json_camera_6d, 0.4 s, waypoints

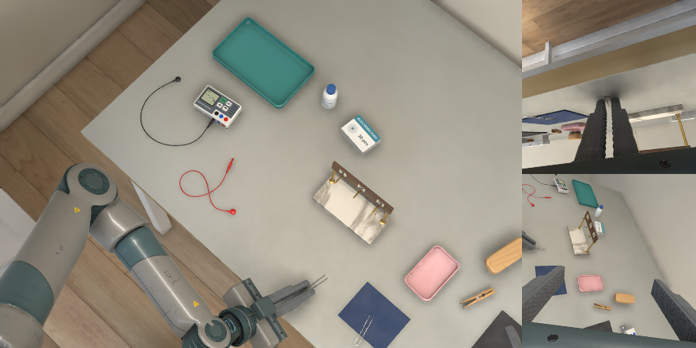R 319 274 1203, -5 -60 80, 85 -45 -28, 128. L 85 228 1540, 69 -23 68, -54 -79 28, 9. Camera 1546, -1 -33 -94
{"right": {"position": [0.319, 0.274, 1.203], "rotation": [-0.525, -0.666, -0.530, 0.850, -0.447, -0.280], "gripper": 0.128}, "left": {"position": [0.085, 0.228, 1.540], "rotation": [-0.476, 0.562, 0.676, -0.542, -0.793, 0.278], "gripper": 0.009}}

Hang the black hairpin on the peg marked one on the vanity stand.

{"right": {"position": [0.319, 0.274, 1.203], "rotation": [-0.526, -0.665, -0.530, 0.849, -0.447, -0.281], "gripper": 0.128}, "left": {"position": [0.085, 0.217, 1.513], "rotation": [-0.430, 0.634, 0.643, -0.591, -0.736, 0.330], "gripper": 0.009}}
